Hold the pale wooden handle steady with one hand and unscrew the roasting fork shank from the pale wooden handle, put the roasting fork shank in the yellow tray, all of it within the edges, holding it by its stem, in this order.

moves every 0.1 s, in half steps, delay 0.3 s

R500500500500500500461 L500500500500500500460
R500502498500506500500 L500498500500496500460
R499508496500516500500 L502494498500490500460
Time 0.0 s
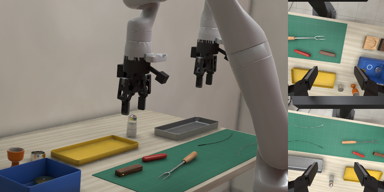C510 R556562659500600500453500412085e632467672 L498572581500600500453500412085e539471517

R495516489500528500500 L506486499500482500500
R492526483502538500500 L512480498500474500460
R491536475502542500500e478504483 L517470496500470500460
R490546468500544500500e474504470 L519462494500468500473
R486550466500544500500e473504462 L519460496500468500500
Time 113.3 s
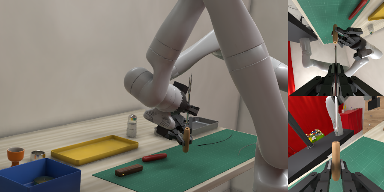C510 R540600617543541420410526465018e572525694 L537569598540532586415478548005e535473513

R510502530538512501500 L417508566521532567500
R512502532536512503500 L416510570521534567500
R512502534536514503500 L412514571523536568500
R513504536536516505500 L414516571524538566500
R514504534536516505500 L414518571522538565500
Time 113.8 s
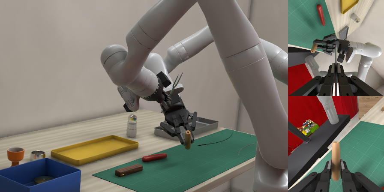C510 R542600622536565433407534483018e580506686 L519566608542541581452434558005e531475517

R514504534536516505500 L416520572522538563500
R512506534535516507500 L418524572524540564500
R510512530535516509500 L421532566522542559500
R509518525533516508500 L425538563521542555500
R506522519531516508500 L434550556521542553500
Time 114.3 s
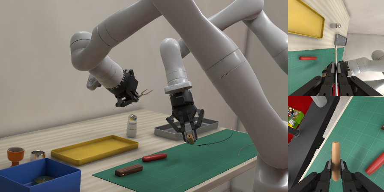C510 R546602632524585453406532509018e591490676 L495571628543551574523414545005e514488529

R502526512529518510500 L443560549521540551500
R501526506527516510500 L457570537520540549500
R501524504527516512500 L473576523520542547500e462572513
R500522502525516511500 L484578512518542545500e459568493
R498516500521512511500 L489570505519540543500e464558485
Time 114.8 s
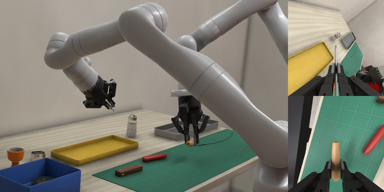C510 R548607638512597478407519532018e600481664 L476583644543560568577436507005e499511543

R500512500517510508500 L496558501519540541500e472550484
R500510498513508506500 L498552498517540541500e476546487
R500508500 L500548498515542538500e484538498
R500506502 L498538500512534530500
L502526500508520517500
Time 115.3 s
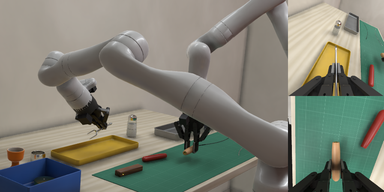C510 R548612639502600496411504545018e603478651 L472601648543566562590472468005e490529543

R500500498 L502516500
hold
hold
hold
R500506500 L502506500
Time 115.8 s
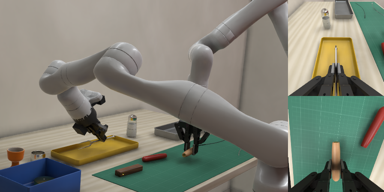C510 R548614639500600500412500548018e603478649 L472611648542570557581500441005e487535544

R500512500 L500514500
R502518500 L500522498
R500518500 L500524498
R500518500 L500518500
R500512500500500500522 L500514502500500502516
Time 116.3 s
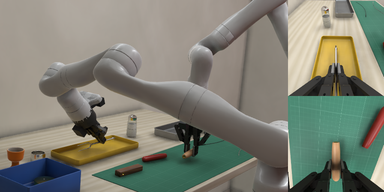C510 R548615639500600500412500548018e602479648 L471614648542571557581500441005e487536544

R502506500
R500502500
hold
hold
hold
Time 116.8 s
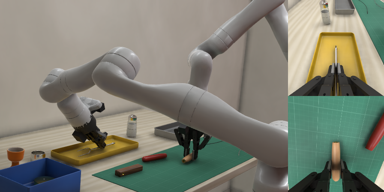C510 R548619639500600500412500548019e600480648 L472617648542571557581500441005e486538544

hold
hold
hold
R500480500 L500480500
R500456500500500500540 L500456498500500500540
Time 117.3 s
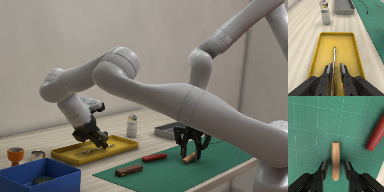C510 R548619639500600500412500548041e600481648 L472617648541571557581500441022e486538544

R502428500500500502540 L500428498500500500540
R508416501500500500540 L503416494500500500540
R518408502500500500540 L514412486500502500540
R530416504500500498540 L519418476500502500540
R527436506500500498535e553476499 L520442474498500500540
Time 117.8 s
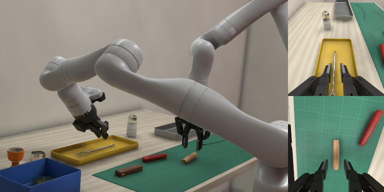C510 R548607639499600500412499548041e606477649 L472606647541571557581500441022e488533543

R522460503 L515464480498500498540
R512482502 L507482491500500498531
L503494496
hold
hold
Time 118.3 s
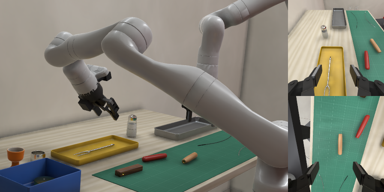C510 R554590640500600500412500548081e621469650 L476589642542571557581500441076e492519537

hold
hold
hold
hold
hold
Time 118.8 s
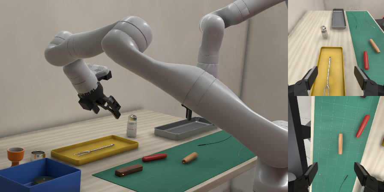C510 R554590640500600500412500548085e621469650 L476589642542571557581500441085e492519536

hold
hold
hold
hold
hold
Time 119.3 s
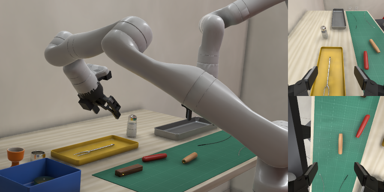C510 R554590640500600500412500548085e621469650 L476589642542571557581500441085e492519536

done
